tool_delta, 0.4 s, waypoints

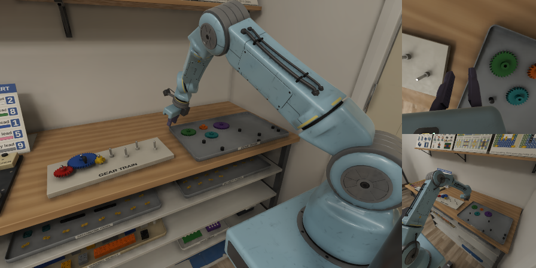R -112 359 830, -34 92 20, 51 0 86, 28. Camera 455, 1 45 89, 100 -1 0

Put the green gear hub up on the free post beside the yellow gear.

R468589503491500518500
